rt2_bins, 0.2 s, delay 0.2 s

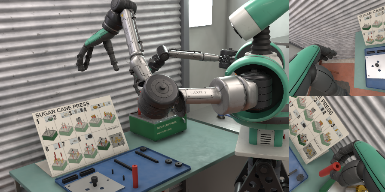R 549 -313 299, 1 1 -100, 100 -6 1, 12, tips 15 33 124, 25 60 126, 6 60 125, -10 43 56, -22 42 51. L 505 208 526, 0 0 -100, -100 0 0, 96, tips 15 12 123, 21 -106 124, 4 -106 125, -13 -107 122, -28 -104 102. Base. Camera -28 1253 739, 33 -91 -26, -94 -33 -4

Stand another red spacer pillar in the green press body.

0 130 91 136 128 128 108 255 128 128 128 128 128 128 128 128 128 128 128 128 128 128 128 128 128 128 128 128 128 0 128 128 128 128 128 128 128 128 128 128 128 128 128 128 128 128 128 128
